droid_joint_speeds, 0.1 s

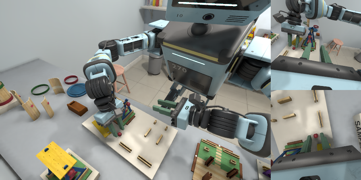R joints 119 19 -87 71 -78 76 -47, 605 -38 851, -5 35 -94, 99 13 0, 30. L joints 104 56 -77 122 -55 25 -47, 467 48 964, 14 -96 -24, -99 -14 -1, 30. Torso joints 328. Base. Camera 784 217 1326, -57 -52 -64, -69 72 2

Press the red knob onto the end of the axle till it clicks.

[0.00, 0.00, 0.00, 0.00, 0.00, 0.00, 0.00, 0.73, 0.00, 0.00, 0.00, 0.00, 0.00, 0.00, 0.00, 0.72, 0.000, 0.000, 0.000, 0.00]
